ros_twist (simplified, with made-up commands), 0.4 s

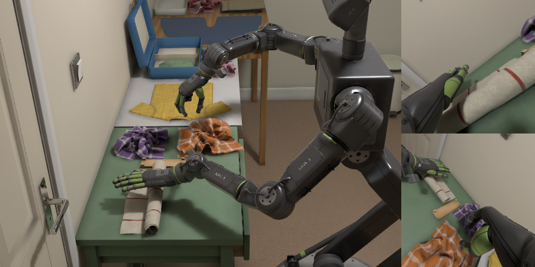R 517 -225 934, 1 0 -100, 94 34 1, 35, tips 15 22 124, 24 71 125, 6 72 125, -10 40 66, -21 39 60. L 661 88 788, 46 1 -89, -89 0 -46, 30, tips 57 -103 74, 27 -143 97, 4 -153 102, -18 -145 97, -40 -123 85. Base. Camera 398 1498 1828, 4 -87 -50, -100 -3 -3

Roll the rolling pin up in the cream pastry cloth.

right_twist: {linear: {x: 0.000, y: 0.000, z: 0.000}, angular: {x: 0.00, y: 0.00, z: 0.00}}
right_gripper: {position: 0.034}
right_thumb: {thumb_x: 0.000, thumb_y: 0.000, thumb_z: 0.000}
right_index: {index_x: 0.000, index_y: 0.000, index_z: 0.000}
right_middle: {middle_x: 0.000, middle_y: 0.000, middle_z: 0.000}
right_ring: {ring_x: 0.000, ring_y: 0.000, ring_z: 0.000}
right_little: {little_x: 0.000, little_y: 0.000, little_z: 0.000}
left_twist: {linear: {x: -0.210, y: -0.001, z: 0.001}, angular: {x: -0.01, y: -0.02, z: 0.02}}
left_gripper: {position: 0.030}
left_thumb: {thumb_x: 0.000, thumb_y: 0.000, thumb_z: 0.000}
left_index: {index_x: 0.000, index_y: 0.000, index_z: 0.000}
left_middle: {middle_x: 0.000, middle_y: 0.000, middle_z: 0.000}
left_ring: {ring_x: 0.000, ring_y: 0.000, ring_z: 0.000}
left_little: {little_x: 0.000, little_y: 0.000, little_z: 0.000}
cmd_vel: {linear: {x: 0.000, y: 0.000}, angular: {z: 0.000}}
